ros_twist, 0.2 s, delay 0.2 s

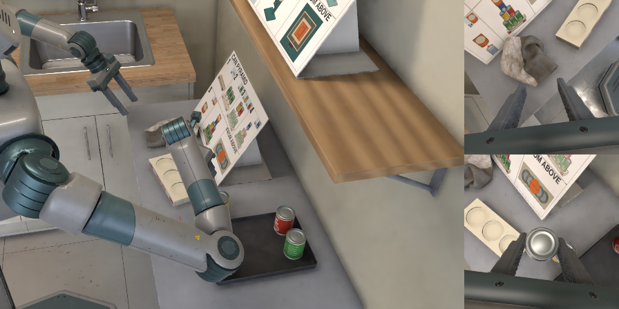R 557 -52 150, 43 25 -87, 50 -87 0, 57. L 474 353 150, 44 -27 -86, -74 -65 -17, 60. Base. Camera 7 -1086 1225, 40 64 -65, 87 -49 6

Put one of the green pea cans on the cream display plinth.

right_twist: {linear: {x: -0.053, y: 0.209, z: -0.068}, angular: {x: -0.03, y: 0.01, z: -0.02}}
right_gripper: {position: 0.047}
left_twist: {linear: {x: 0.000, y: 0.000, z: 0.000}, angular: {x: 0.00, y: 0.00, z: 0.00}}
left_gripper: {position: 0.060}
cmd_vel: {linear: {x: 0.000, y: 0.000}, angular: {z: 0.00}}
